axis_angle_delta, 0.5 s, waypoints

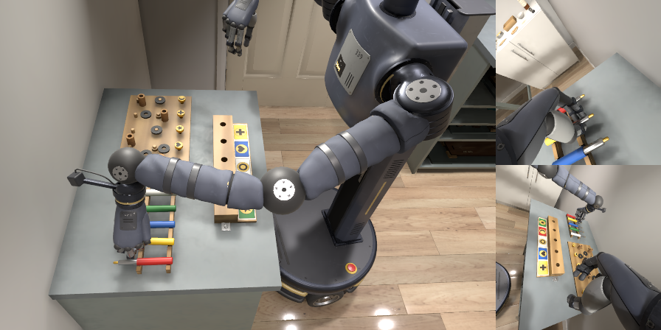R 348 -208 226, 0 0 -100, 69 73 0, 35, tips 15 22 124, 24 72 125, 6 72 125, -10 40 67, -21 39 60. L 694 251 28, 1 -25 -97, -14 -96 24, 7, tips 15 -35 124, 23 -56 125, 5 -57 125, -9 -40 61, -21 -40 55. Base. Camera 571 695 829, -19 -61 -77, -98 21 8

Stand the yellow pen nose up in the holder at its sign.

right position: -0.1 0.0 0.0; gripper: 3.6; thumb: 0.0 0.0 0.0; index: 0.0 0.0 0.0; middle: 0.0 0.0 0.0; ring: 0.0 0.0 0.0; little: 0.1 0.0 0.0
left position: -5.3 -6.5 4.9; rotation: -0.77 -0.08 -0.63 25.2; gripper: 0.0; thumb: 0.2 -1.9 -0.7; index: -0.1 0.9 -0.3; middle: 0.0 0.9 -0.4; ring: -0.1 -0.1 -0.3; little: 0.0 -0.2 -0.4
base: 0.0 0.0 0.0
